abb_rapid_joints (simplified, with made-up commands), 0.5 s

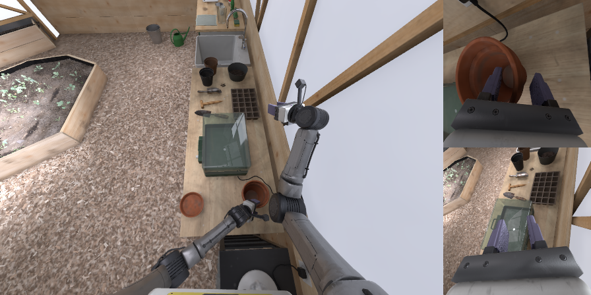R joints 31 -1 10 99 27 -83 158, 650 -219 519, 73 41 -55, 40 -91 -14, 36. L joints 0 -6 -53 71 9 -33 115, 289 -183 125, 30 -62 -73, -85 17 -50, 54. Torso joints 757. Base. Head 1 64. Camera 222 1 1006, 44 1 -90, 2 -100 0
T_ROB_R: MoveAbsJ [31.0,-1.4,10.3,99.3,26.5,-82.8,158.0], v10, fine, tool0;
T_ROB_R: g_MoveTo 36.4;
T_ROB_L: MoveAbsJ [0.0,-5.6,-53.1,70.5,9.3,-32.6,115.3], v10, fine, tool0;
T_ROB_L: g_MoveTo 53.5;
Set_torso [757.4];
Set_base [0.0,0.0,0.0];
Set_head [0.9,63.9];

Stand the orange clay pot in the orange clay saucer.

T_ROB_L: MoveAbsJ [1.3,-7.4,-53.0,65.7,9.8,-30.1,114.7], v40, fine, tool0;
T_ROB_L: g_MoveTo 35.9;
Set_base [-0.1,0.0,0.0];
Set_head [1.0,63.8];
